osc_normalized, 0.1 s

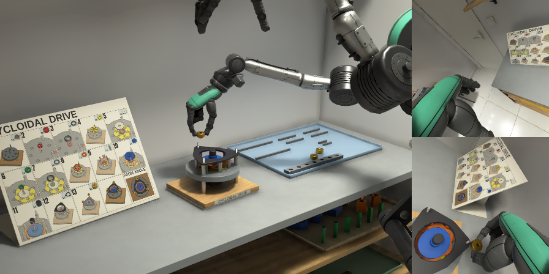R 592 -383 958, 1 -1 -100, 98 21 1, 10, tips 15 29 124, 16 64 125, 7 45 62, -10 42 56, -22 42 51. L 541 188 1365, 0 1 -100, -100 0 0, 96, tips 15 12 123, 21 -106 124, 4 -106 125, -13 -107 122, -28 -104 102. Base. Camera 624 1385 1572, -2 -94 -34, -100 3 0

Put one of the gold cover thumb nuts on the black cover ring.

[0.014, 0.020, -0.013, -0.004, 0.004, 0.008, 1.00, 0.000, 0.000, 0.000, 0.000, 0.000, 0.000, 0.000, 0.000, 0.000, 0.000, 0.000, 0.000, 0.000, 0.000, 0.000, 0.000, 0.000, 0.000, 0.000, 0.000, 0.000, -1.00, 0.000, 0.000, 0.000, 0.000, 0.000, 0.000, 0.000, 0.000, 0.000, 0.000, 0.000, 0.000, 0.000, 0.000, 0.000, 0.000, 0.000, 0.000]
